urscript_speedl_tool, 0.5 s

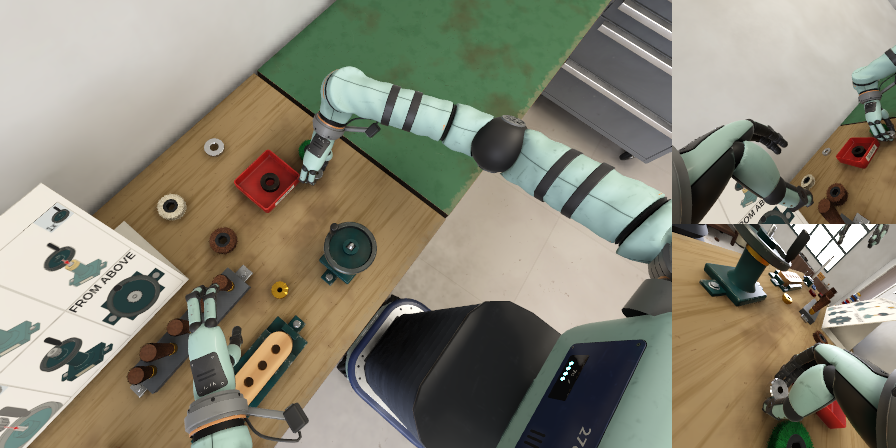R 2 695 323, 0 100 -1, -60 0 -80, 24, tips 13 19 105, 18 56 106, 4 55 106. L -123 489 16, -8 82 57, 41 55 -73, 60, tips 12 -3 104, 18 -75 105, 3 -75 105. Base. Camera 710, 6 96 29, 100 -6 0

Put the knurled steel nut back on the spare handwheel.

speedl(in_tool([0.000, 0.000, -0.011, 0.00, 0.00, -0.02]), a=5) # right
rq_move(235) # right
set_thumb([0.001, 0.018, -0.005]) # right
set_index([-0.001, -0.010, -0.004]) # right
set_middle([0.000, -0.003, -0.004]) # right
speedl(in_tool([0.000, 0.000, 0.000, 0.00, 0.00, 0.00]), a=5) # left
rq_move(63) # left
set_thumb([0.000, 0.000, 0.000]) # left
set_index([0.000, 0.000, 0.000]) # left
set_middle([0.000, 0.000, 0.000]) # left
set_base([0.000, 0.000, 0.000])
